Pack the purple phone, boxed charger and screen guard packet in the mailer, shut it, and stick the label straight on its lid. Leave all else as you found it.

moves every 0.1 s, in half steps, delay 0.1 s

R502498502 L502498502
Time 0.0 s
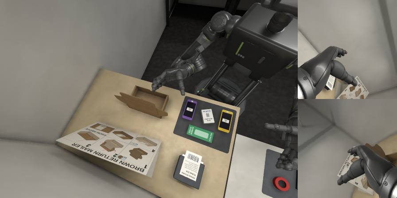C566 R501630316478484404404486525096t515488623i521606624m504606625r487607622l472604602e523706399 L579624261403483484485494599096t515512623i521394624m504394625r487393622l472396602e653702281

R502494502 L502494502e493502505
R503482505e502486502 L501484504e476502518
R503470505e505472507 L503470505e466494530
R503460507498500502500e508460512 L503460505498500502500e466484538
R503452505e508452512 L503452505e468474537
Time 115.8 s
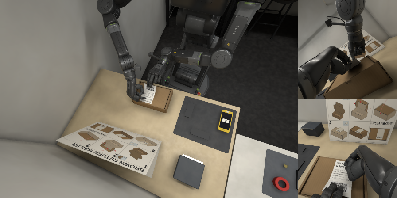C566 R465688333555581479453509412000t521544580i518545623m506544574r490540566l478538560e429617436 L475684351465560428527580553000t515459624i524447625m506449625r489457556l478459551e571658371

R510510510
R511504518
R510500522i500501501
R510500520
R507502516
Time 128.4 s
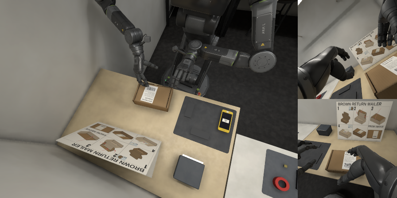C566 R478667357554581479453509412096t515488623i521605624m504607626r488606621l472605602e421614455 L511665341464560428528580553049t515485624i524421626m506421625r490460566l479461559e606647354

hold
hold
hold
hold
hold
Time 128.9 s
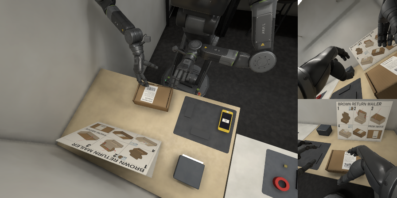C566 R478667357554581479453509412096t515488623i521605624m504607626r488606621l472605602e421614455 L511665341464560428528580553049t515485624i524421626m506421625r490460566l479461559e606647354

done
